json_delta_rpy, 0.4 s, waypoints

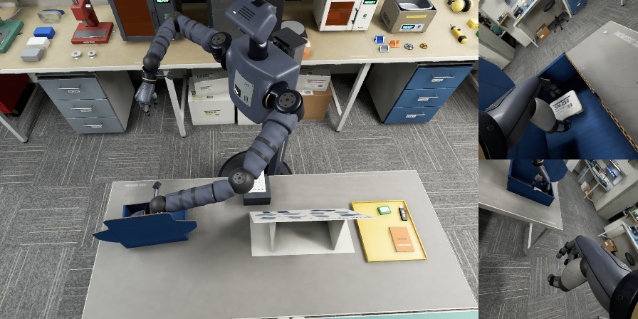R 447 -281 183, 0 0 -100, 87 50 0, 25, tips 15 19 124, 15 75 126, 6 44 74, -10 40 66, -21 39 60. L 730 144 31, 0 0 -100, -88 47 0, 64, tips 15 -7 125, 24 -86 126, 6 -87 125, -10 -42 57, -22 -41 52. Base. Camera 668 736 1186, -32 -45 -83, -81 58 0

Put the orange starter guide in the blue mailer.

{"right": {"position": {"x": -0.2, "y": 0.1, "z": 0.1}, "thumb": {"thumb_x": 0.4, "thumb_y": 0.2, "thumb_z": 0.1}, "middle": {"middle_x": 0.0, "middle_y": 0.5, "middle_z": -0.7}, "ring": {"ring_x": 0.0, "ring_y": -0.1, "ring_z": 0.0}, "little": {"little_x": -0.6, "little_y": 0.1, "little_z": -0.5}}, "left": {"position": {"x": -11.1, "y": 3.6, "z": 94.2}, "rotation": {"roll": -0.1, "pitch": 0.1, "yaw": 1.1}, "grip": 1.00, "thumb": {"thumb_x": 0.0, "thumb_y": 19.3, "thumb_z": -2.1}, "index": {"index_x": 0.0, "index_y": -18.6, "index_z": -1.0}, "middle": {"middle_x": 0.0, "middle_y": -20.1, "middle_z": -0.1}, "ring": {"ring_x": 0.0, "ring_y": 1.3, "ring_z": 4.4}, "little": {"little_x": 0.5, "little_y": 1.4, "little_z": 4.3}}}
